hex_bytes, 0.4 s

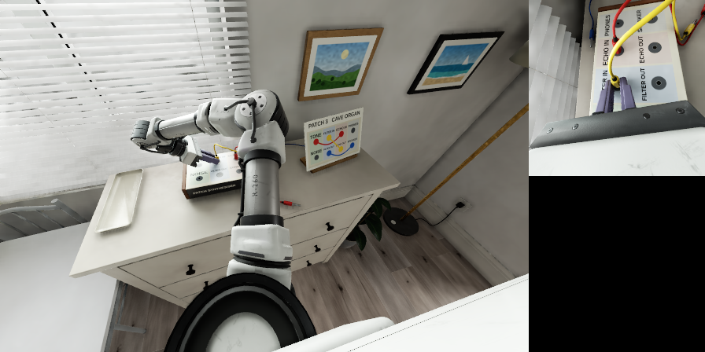R -185 436 496, 67 68 30, 42 -1 -91, 13. Base. Head -15 47. Camera 506, 0 73 69, 100 0 0

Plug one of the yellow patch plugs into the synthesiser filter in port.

800800800800800800BFD800800800800800
